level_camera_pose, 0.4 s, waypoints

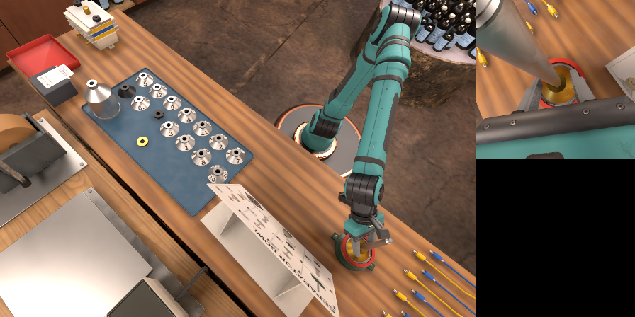R 460 798 119, 28 77 -58, -90 0 -43, 49. Base. Camera 874, 7 88 46, 100 -8 0
R615699280528577442410500457049 B500500500

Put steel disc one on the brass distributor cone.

R614699282528577442410500457054
